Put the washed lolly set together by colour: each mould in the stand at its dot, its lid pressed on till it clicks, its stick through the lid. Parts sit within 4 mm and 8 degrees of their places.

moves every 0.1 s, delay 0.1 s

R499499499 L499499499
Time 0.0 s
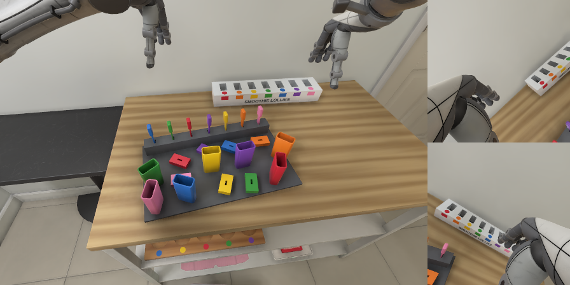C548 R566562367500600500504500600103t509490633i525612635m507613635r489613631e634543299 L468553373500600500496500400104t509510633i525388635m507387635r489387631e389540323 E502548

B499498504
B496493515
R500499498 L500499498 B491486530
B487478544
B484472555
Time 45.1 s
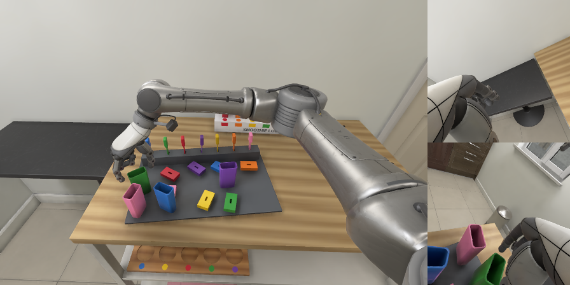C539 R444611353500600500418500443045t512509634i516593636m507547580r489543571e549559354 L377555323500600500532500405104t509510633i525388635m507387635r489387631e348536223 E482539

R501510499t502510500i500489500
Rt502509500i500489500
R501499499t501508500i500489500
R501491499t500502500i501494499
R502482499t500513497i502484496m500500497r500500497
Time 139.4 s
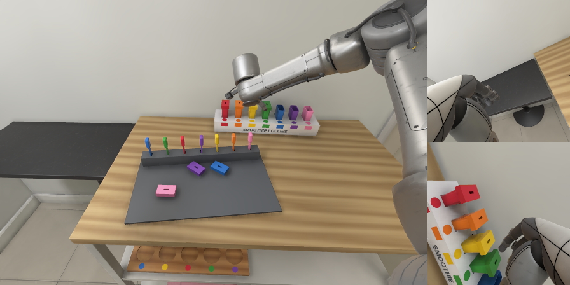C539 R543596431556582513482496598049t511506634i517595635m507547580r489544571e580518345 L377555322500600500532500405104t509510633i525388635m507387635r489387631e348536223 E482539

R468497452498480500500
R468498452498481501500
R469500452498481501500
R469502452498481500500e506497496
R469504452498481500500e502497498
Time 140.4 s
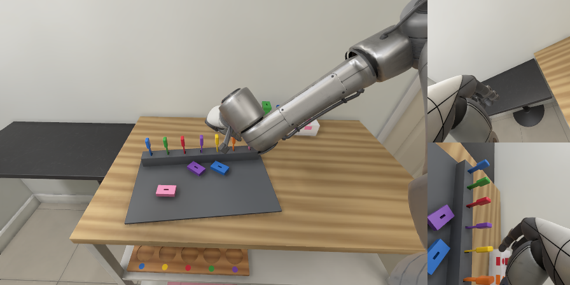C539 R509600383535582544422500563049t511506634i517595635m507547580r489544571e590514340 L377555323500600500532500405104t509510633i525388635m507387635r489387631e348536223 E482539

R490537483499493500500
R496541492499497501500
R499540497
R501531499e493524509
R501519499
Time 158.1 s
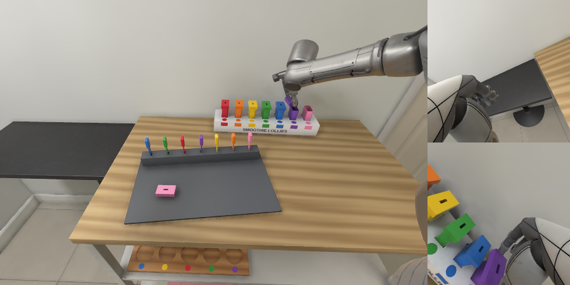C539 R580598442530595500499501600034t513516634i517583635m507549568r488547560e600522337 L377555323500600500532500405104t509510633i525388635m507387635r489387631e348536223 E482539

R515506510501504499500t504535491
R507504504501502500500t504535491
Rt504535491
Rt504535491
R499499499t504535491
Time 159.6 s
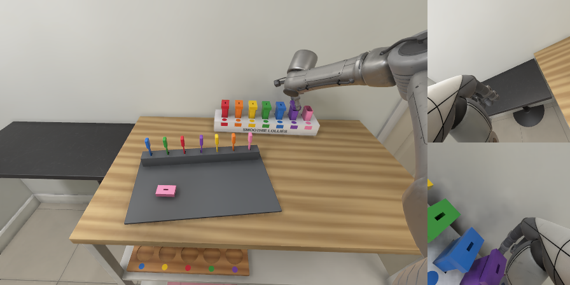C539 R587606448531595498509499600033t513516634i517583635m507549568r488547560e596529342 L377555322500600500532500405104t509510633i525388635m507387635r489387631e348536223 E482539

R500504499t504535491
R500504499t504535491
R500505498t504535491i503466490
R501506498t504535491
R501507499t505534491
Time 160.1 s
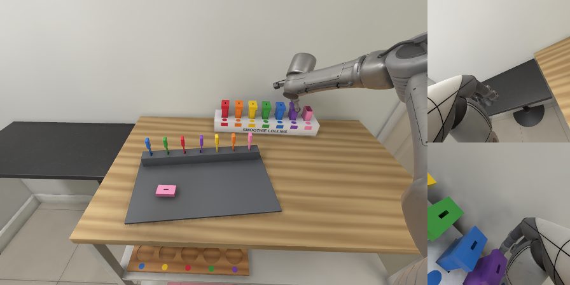C539 R587608448531595499509498600034t513516634i516583635m507549568r488547560e596531342 L377555323500600500532500405104t509510633i525388635m507387635r489387631e348536223 E482539

Rt505535492
Rt505535492
Rt504535492
Rt504535492
Rt504535492
Rt502518497i503482497
R502504499t500501500i500500501
R502503499t500499500i500501500
R502502498
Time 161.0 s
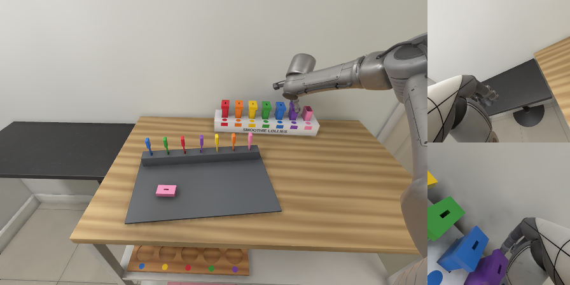C539 R587608448531595499509499600036t513514634i515585636m507549568r488547560e595531343 L377555323500600500532500405104t509510633i525388635m507387635r489387631e348536223 E482539

R501499499t500500499i500500499
R501496498t500499500i500501500
Rt499496500i500504500m500500501
R500497499t499494500i501509500m500499506r500498505
R500494499t499493500i501510500m500498508r501497507e494496502
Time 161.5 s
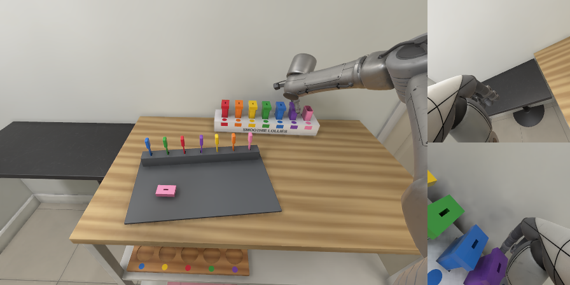C539 R587608448531595498509499600041t512510634i515588635m507548568r488547560e596531342 L377555323500600500532500405104t509510633i525388635m507387635r489387631e348536223 E482539

R500487499t499492500i501510500m500498508r501497507
R497480496500499500500t499492500i501510500m500500506r500499506
R491477491500497500500t499494500m500501504r500500504
R482479484500493501500
R470483475500488502500r500500501
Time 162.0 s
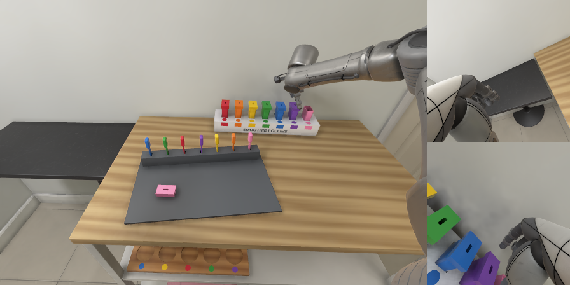C539 R584600446531595500506498600059t510500634i517603635m507547579r489543570e597526340 L377555322500600500532500405104t509510633i525388635m507387635r489387631e348536223 E482539

R462487469499485503500m500500501
R459491466499484504500e513487487
R458494466499484504500
R457496465498484504500
R457498465498484503500
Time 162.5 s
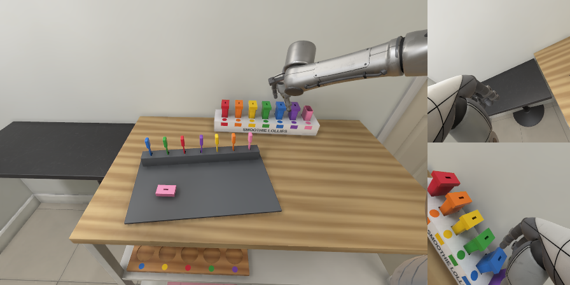C539 R564595430526596507479498598060t510499634i517603635m507547580r489543571e606519332 L377555323500600500532500405104t509510633i525388635m507387635r489387631e348536223 E482539

R457499465498483503500
R457500465498483504500e501495497
R457500465498483504500
R457501466497484504500
R458502466497484503500
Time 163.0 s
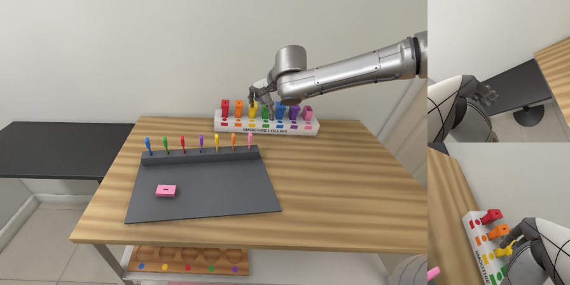C539 R540595412518598511450499587060t510499634i517603635m507547580r489543571e609517329 L377555323500600500532500405104t509510633i525388635m507387635r489387631e348536223 E482539

R457503466497483503500
R458504466497483503500e489497507
R457505466497483503500e486497509
R457506466497484503500e484499511
R458506467497484503500e483500512
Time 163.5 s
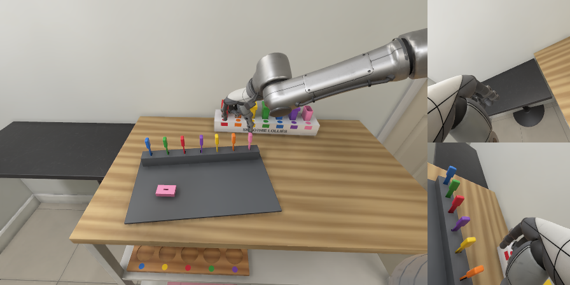C539 R517597394510599511426500568060t510499634i517603635m507547580r489543571e606516331 L377555323500600500532500405104t509510633i525388635m507387635r489387631e348536223 E482539

R458507467497484502500
R458508467497484502500
R458509466497484502500
R459510467497483502500
R459512467496484502500e468501515
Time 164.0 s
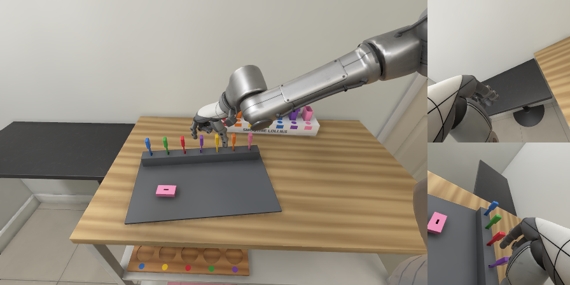C539 R494601377504600508410500543060t510499634i517603635m507547580r489543571e596517338 L377555323500600500532500405104t509510633i525388635m507387635r489387631e348536223 E482539

R459514468496484502500
R459516468497484501500
R461518469497485501500
R463523471497486501500
R469526475497488501500
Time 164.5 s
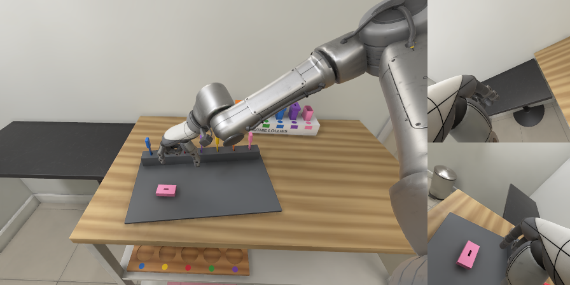C539 R473610360501600503401501515060t510499634i517603635m507547580r489543571e578519346 L377555323500600500532500405104t509510633i525388635m507387635r489387631e348536223 E482539

R477527481498491501500
R486523488499494501500
R494517493
R499510497500499501500
hold
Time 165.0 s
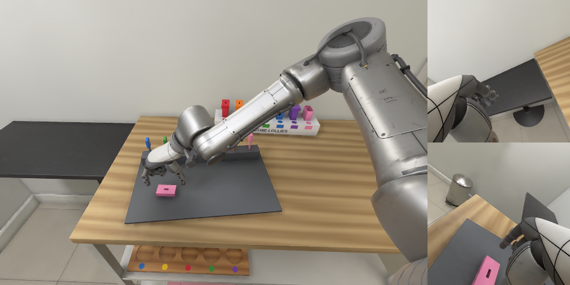C539 R463622352501600500400501503060t510499634i517603635m507547580r489543571e566529351 L377555323500600500532500405104t509510633i525388635m507387635r489387631e348536223 E482539

hold
hold
R501505500t501505500i500495500
R501510500t501508500i499491500
R501513500t502510500i500489500
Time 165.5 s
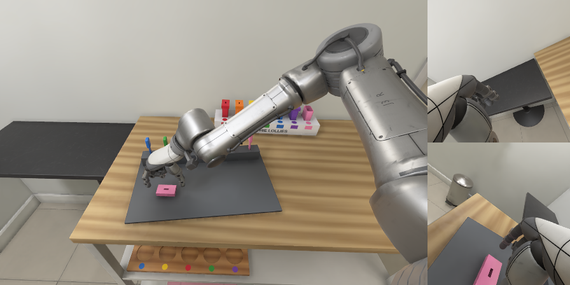C539 R463624353500600500400500503056t511501634i517600635m507547580r489543571e566531352 L377555323500600500532500405104t509510633i525388635m507387635r489387631e348536223 E482539

R501512499t502511500i500489500e497510502
R502510499t502511500i500489500
R501506499t502511500i500489500
R501502499t502510500i500489500
R501499499t500504500i501494500
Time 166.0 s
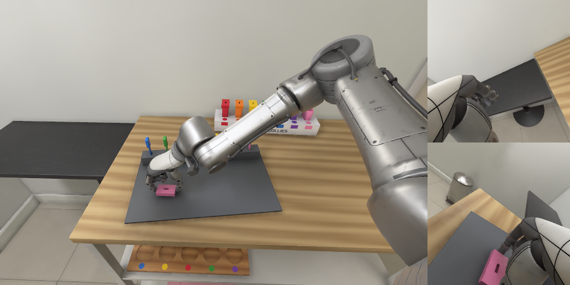C539 R463629352500600500400500503035t513515634i516585635m507547580r489543571e566536352 L377554323500600500532500405104t509510633i525388635m507387635r489387631e348536223 E482539

R502492500t501518498i502482497m500500497r500500498
R504483501500501500500t502530494i504470493r500500497
R513471507500504500500t503534492i504467491m500500496r500500497
R524462513500507500500t503536491i504466490m500500497r500500497
R534462520500510500500t503535491m500500497r500500497
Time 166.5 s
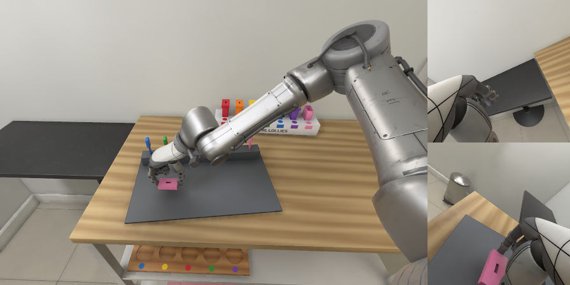C539 R467620355500600500400500507033t513516634i518584635m507547576r489543568e568530351 L377555323500600500532500405104t509510633i525388635m507387635r489387631e348536223 E482539

R540468525500513500500t503535491m500500497r500500497
R543474528500514500500t503534491m500500497r500501497e534478483
R545478528500514500500t503534491m500500497r500501497e533480482
R546480529500515500500t503534491i502465490m500500497r500501497
R547482529500515499500t504534491m500500497
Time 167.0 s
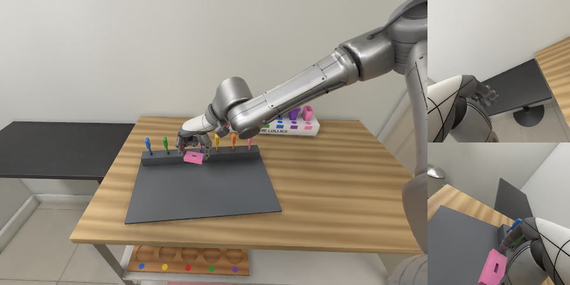C539 R488606369499600500405499530033t513517634i519584635m507547572r489544563e587517342 L377555323500600500532500405104t509510633i525388635m507387635r489387631e348536223 E482539

R547484529500515499500t504534491m500500497r500501498
R547486529500515499500t504535491m500501498
R547487530500515499500t504535491r500502499e522494483
R547488531500515500500t504535491m500501499e519495484
R547489530501516499500t504535491e518498486
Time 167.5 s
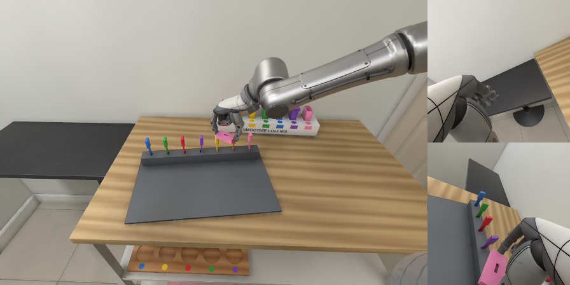C539 R512598385500600500417500556033t513516634i517584635m507548568r489546560e603513332 L377555323500600500532500405104t509510633i525388635m507387635r489387631e348536223 E482539

R547490530501516499500t504535491e516500488
R547491530500515499500t504535491e513501490
R547492530500515500500t504535491e511501491
R547492530501515500500t504535491e508501493
R547493530501516499500t504535491
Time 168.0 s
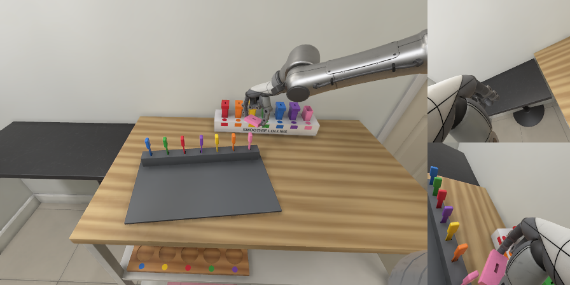C539 R537594402499600500436500577033t513516634i517584635m507549567r489547560e612513324 L377555323500600500532500405104t509510633i525388635m507387635r489387631e348536223 E482539

R548494530500516499500t504535491
R547494530500515499500t505535491
R547495531501515499500t505535491
R548497531501516499500t505535491e496502505
R547498530501516500500t505535491e494502507
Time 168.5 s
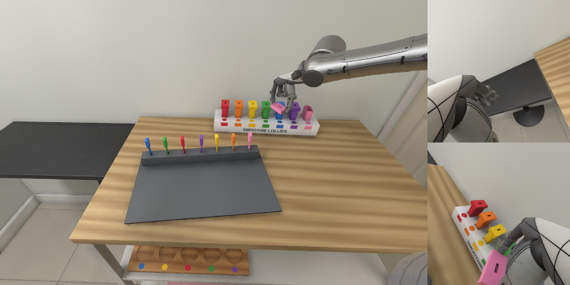C539 R563591419500600500461500592033t513516634i517584635m507549567r489547560e616514322 L377555323500600500532500405104t509510633i525388635m507387635r489387631e348536223 E482539

R547498530501516499500t505535491e492504510
R547500530501515499500t505535491e490507513
R546503531500515499500t505535491i503466490
R546505530500515499500t505535491
R543508529501515499500t505535491
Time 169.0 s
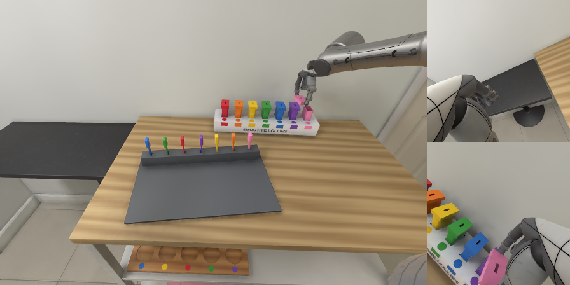C539 R588592436499600499488501599033t513516634i517584635m507549567r489547560e612517327 L377555323500600500532500405104t509510633i525388635m507387635r489387631e348536223 E482539

R537512524501513499500t505535491
R528514518501510499500t505535491
R517513511501506499500t505535491e487513514
R507511505t505535491e490508509
R501506501t505535491
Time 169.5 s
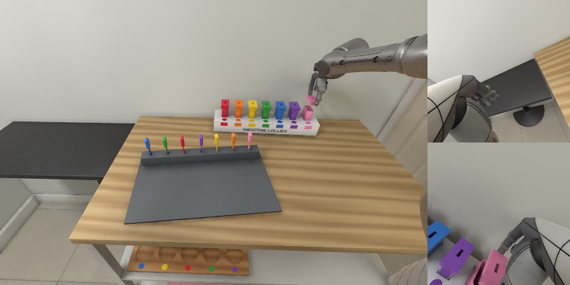C539 R603599446499600499506501600033t513516634i517584635m507549567r489547560e606525334 L377555323500600500532500405104t509510633i525388635m507387635r489387631e348536223 E482539

Rt505535491
Rt505535491
Rt505535491
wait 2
R499498498
R498498497
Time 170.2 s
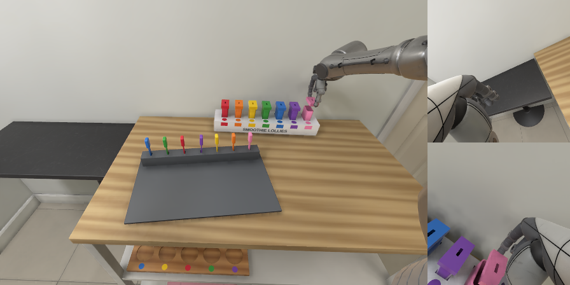C539 R603600446500600500506500600033t513516634i517584635m507549567r489547560e605526335 L377555323500600500532500405104t509510633i525388635m507387635r489387631e348536223 E482539

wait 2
R500499499
hold
R499501499500501500500
R498504499500502500500
R498507499501502500500
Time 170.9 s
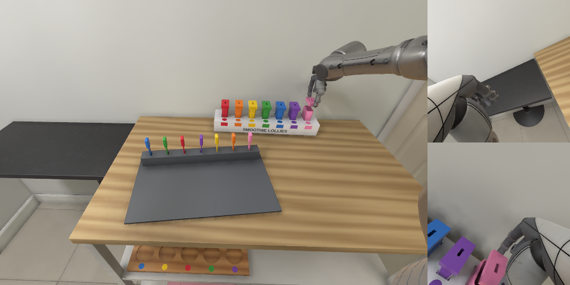C539 R603601446500600500507500600033t513516634i517584635m507549567r489547560e605526335 L377555323500600500532500405104t509510633i525388635m507387635r489387631e348536223 E482539

R498507499501502500500
R499506498
R500505498
R500505498
R500504499
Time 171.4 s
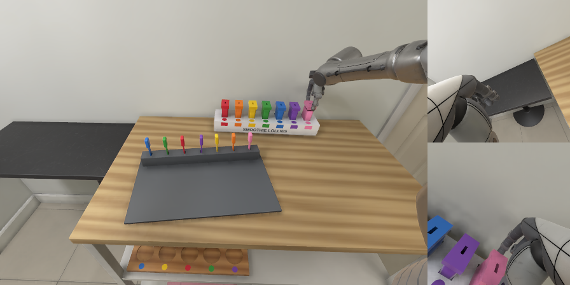C539 R602605446500600500509500600033t513516634i517584635m507549567r489547560e605527336 L377555323500600500532500405104t509510633i525388635m507387635r489387631e348536223 E482539

R500504499
R500504498
R499504498
R500505498
R500506498
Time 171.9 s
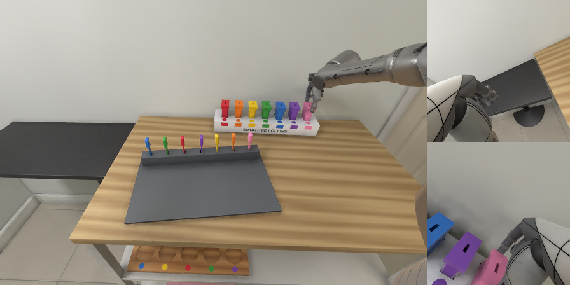C539 R602607447500600501509499600033t513517634i517584635m507549567r489547560e605528337 L377555323500600500532500405104t509510633i525388635m507387635r489387631e348536223 E482539

R501507499
hold
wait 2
R501505498t503518497i501482497
R501504498t500501500i500500501
R501503499t500499500i500501500
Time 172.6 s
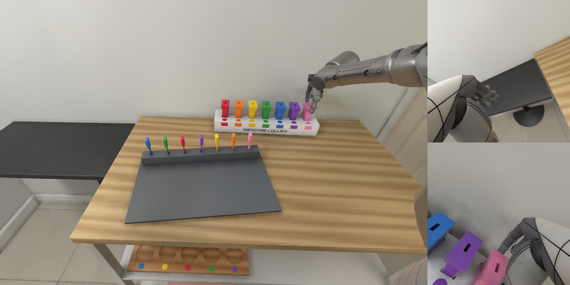C539 R602607447500600501509499600034t513516634i517584635m507549567r489547560e604529337 L377555323500600500532500405104t509510633i525388635m507387635r489387631e348536223 E482539

R501502499
R500499499t500499500
R500497498i500501500
Rt499496500i500504500m500500501
R500495498t499492500i500509500m500499506r500498505
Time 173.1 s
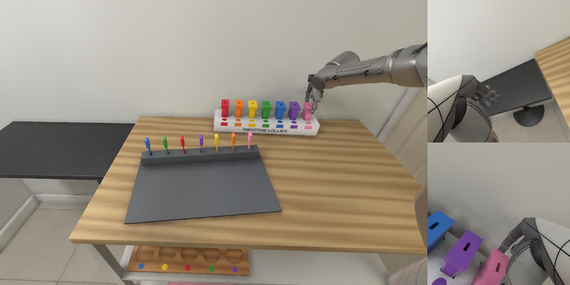C539 R602608446500600500509500600038t513513634i517587635m507549567r489547560e604528336 L377555323500600500532500405104t509510633i525388635m507387635r489387631e348536223 E482539

R500489498i500509500
R498483498t499496500i499504500m500500506r500499506
R489481494m500500506r500499506
R478482489500499500500t500501500m500499506r500499505
R462485482500498500500r500499504e506487492
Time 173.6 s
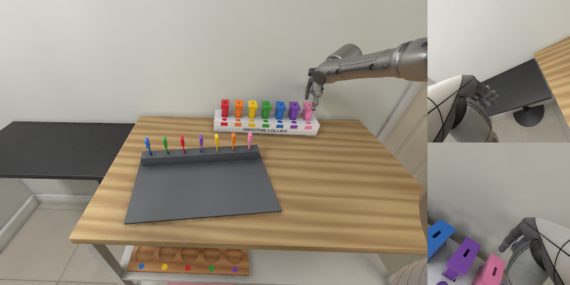C539 R599601445500600501509499600049t511506634i516595635m507548577r489544569e605525335 L377555323500600500532500405104t509510633i525388635m507387635r489387631e348536223 E482539

R449490477500498500500e504487493
R442493474500498500500m500500501e500487495
R440495473499497500500e496490499
R440496473499497500500e493492502
R440497473499497501500e489492505
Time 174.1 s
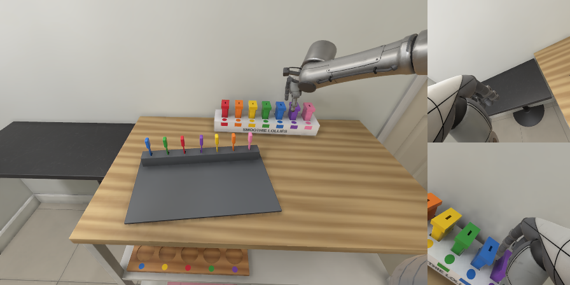C539 R572597433501600501505499600047t511507634i516595635m507547580r489544571e608518330 L377555323500600500532500405104t509510633i525388635m507387635r489387631e348536223 E482539

R440497473499497501500e486493507
R440498474500497500500e482494510
R440499474500497500500e479495512
R440499474499497501500e476495513
R440499473499497501500e472495514
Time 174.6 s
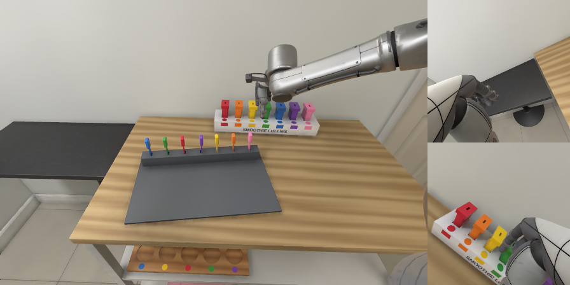C539 R540596419501600501500499600047t511507634i516595635m507547580r489544571e601514333 L377555323500600500532500405104t509510633i525388635m507387635r489387631e348536223 E482539

R440499473e469496515
R441500473499498500500e466496515
R441500474499497500500e463497515
R441501474500497500500e460497514
R441502474500497501500e457498513
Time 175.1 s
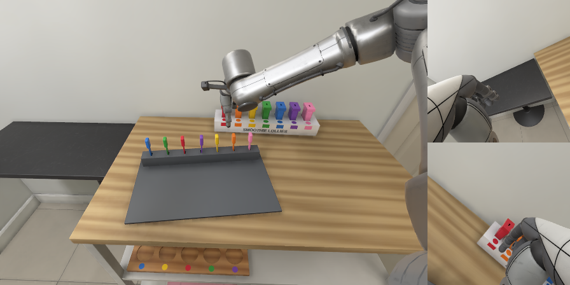C539 R508596405501600500496500600047t511507634i516595635m507547580r489544571e585511340 L377555323500600500532500405104t509510633i525388635m507387635r489387631e348536223 E482539

R442503474500497501500e455500512
R444503475500497500500e455501510
R451504478e458503508
R461505482500498500500e465505506
R475505488e477505504
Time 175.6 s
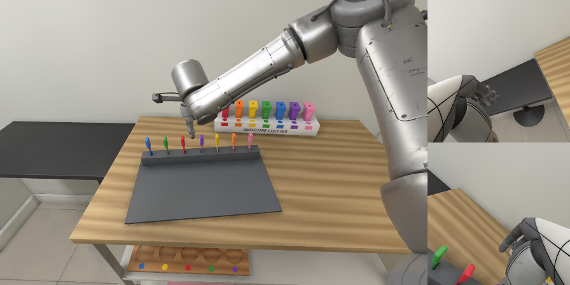C539 R479599393501600500491500600047t511507634i516595635m507547580r489544571e563510346 L377555323500600500532500405104t509510633i525388635m507387635r489387631e348536223 E482539

R487505493
R496503497
hold
hold
R501499499
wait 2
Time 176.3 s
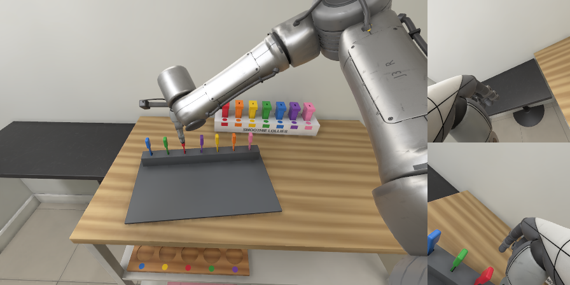C539 R473601390501600500490500600047t511507634i516595635m507547580r489544571e556512347 L377555323500600500532500405104t509510633i525388635m507387635r489387631e348536223 E482539

R503499500
hold
hold
hold
R502501500t500501500i500498500
R502503500500500501500t501505500i500495500
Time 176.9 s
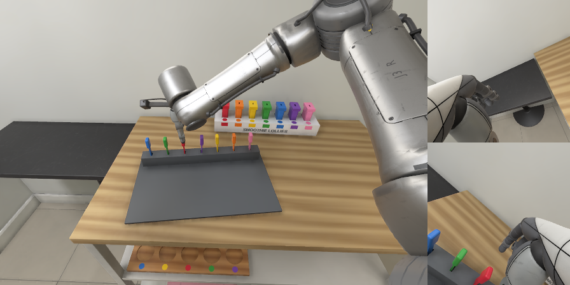C539 R473601390501600500490500600047t511507634i516595635m507547580r489544571e556512347 L377555323500600500532500405104t509510633i525388635m507387635r489387631e348536223 E482539

R501505499t501508500i500492500
R501507499t501510500i500490500
R501509499499500500500t501510500i500489500
R501510499t501509500i500489500
R501510499t501507500i500489500
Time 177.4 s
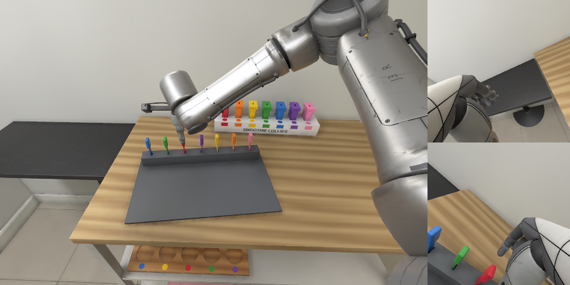C539 R473604390500600500490500600031t513517634i516583635m507547580r489544571e556514348 L377555323500600500532500405104t509510633i525388635m507387635r489387631e348536223 E482539

R502510500t501507500i500489500
R502510500t501508500i501489500
R501508499t501509500i501489500
R501506499t502510500i501494500e495503501
R501504499
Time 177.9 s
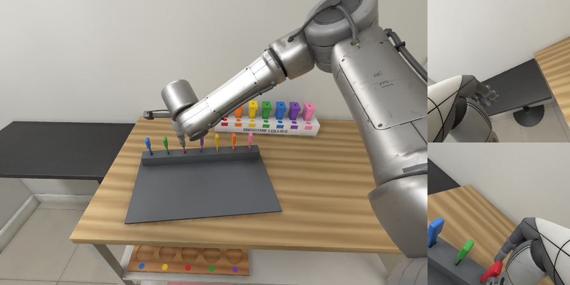C539 R473609390500600499490501600011t515529634i517566636m507547580r489544571e556518349 L377555323500600500532500405104t509510633i525388635m507387635r489387631e348536223 E482539

Rt500508498i502489496m500500499r500500499
R502499499t501516494i504477491m500500497r500500497
R502493499t502525490i505470486m500500496
R501484499t502527490i504473488r500500497
R501473499t503529490i504473488m500500497r500500497
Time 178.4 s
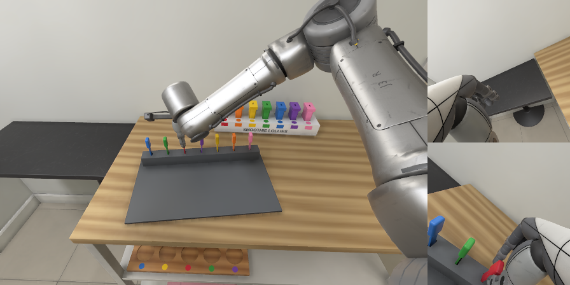C539 R473610390500600499490501600008t515531634i518563635m507547577r489544569e555517349 L377555323500600500532500405104t509510633i525388635m507387635r489387631e348536223 E482539

R502467500t503528490m500500497r500500497
R507469508500501500500t503528490m500500497r500500497
R514474518500502500500t503528490m500500497r500501497e507489495
R522476530500503500500t503528490m500500497r500501497e511490495
R529476539500503500500t503528490m500500497r500501497e513494496
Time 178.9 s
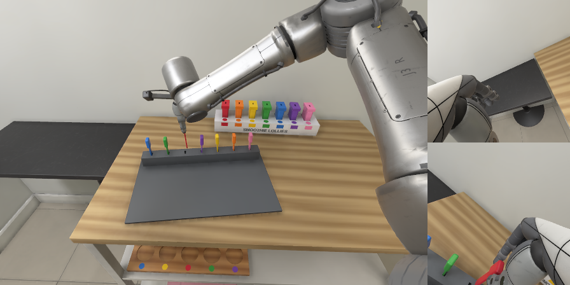C539 R476595394500600500491500600008t515531634i517563635m507547573r489544564e559510346 L377555323500600500532500405104t509510633i525388635m507387635r489387631e348536223 E482539

R533477544500503500500t503528490m500500497e514499498
R534479546501503500500t503528490m500501497r500501498e511501499
R534480546501504500500t503528490
R534481545501504500500t503528490r500501499
R534482546501504500500t503528490
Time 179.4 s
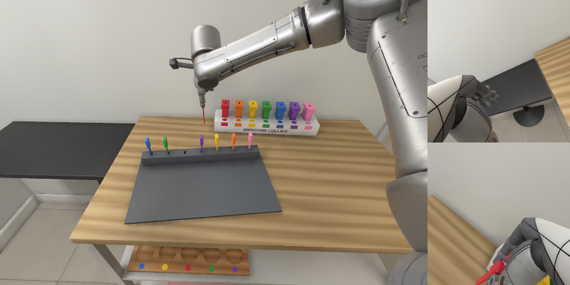C539 R492584417500600499497501600008t515531634i517563635m507548568r489546561e566508344 L377555323500600500532500405104t509510633i525388635m507387635r489387631e348536223 E482539

R535484546501504500500t503528490
R534486546501504500500t503528490e491512506
R532488544501503499500t503528490e485515508
R527492537501503499500t503528490e483516508
R522496529t503529490e484517508
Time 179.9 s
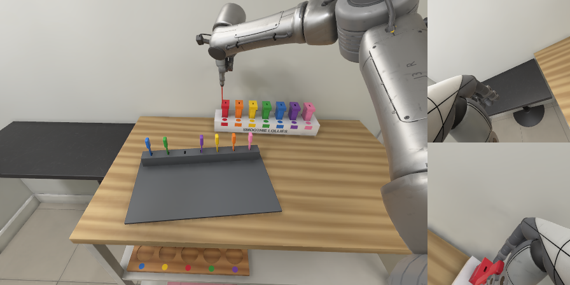C539 R509576442500600499504501600008t515531634i517563635m507548568r489546560e564514347 L377555322500600500532500405104t509510633i525388635m507387635r489387631e348536223 E482539

R515500519501502500500t503529490e487515506
R509502510t503529490
R504502503t503528490
R502501500t503528490
Rt503528490
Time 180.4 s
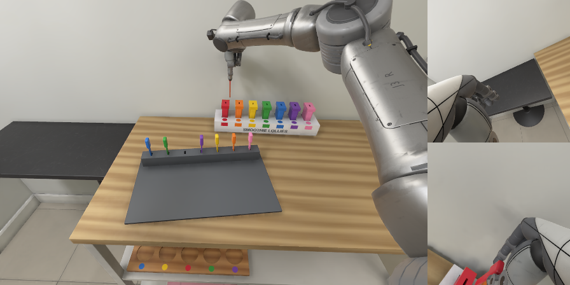C539 R516576452500600499506501600008t515531634i517563635m507548568r489546560e560519349 L377555322500600500532500405104t509510633i525388635m507387635r489387631e348536222 E482539

R501499499501500500500t503528490
Rt503528490
Rt503528490
R500500498t503528490
R497503499499501502500t503528490
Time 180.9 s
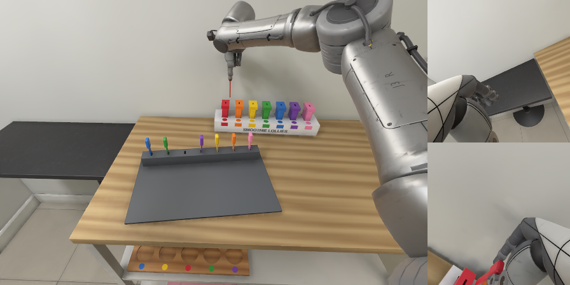C539 R516576452500600500506500600008t515531634i517563635m507548568r489546560e561519349 L377555322500600500532500405104t509510633i525388635m507387635r489387631e348536222 E482539

R494508501498502503500t503528490
R494511502499502503500t503528490
R495512501499502503500t503528490
R498509499t503528490
R500507498t503528490
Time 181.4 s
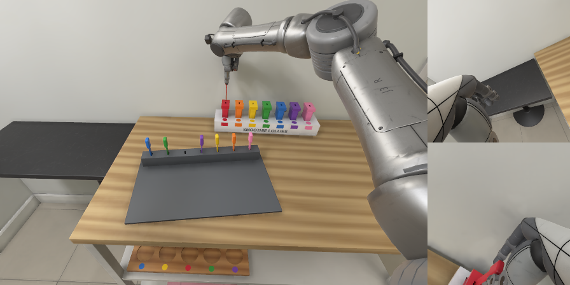C539 R513581453495600498509503600008t515531634i517563635m507548568r489546560e558522350 L377555322500600500532500405104t509510633i525388635m507387635r489387631e348536222 E482539

R502507498t503528490
R502508499t503528490
R501505499t503528490
Rt503528490
Rt503528490
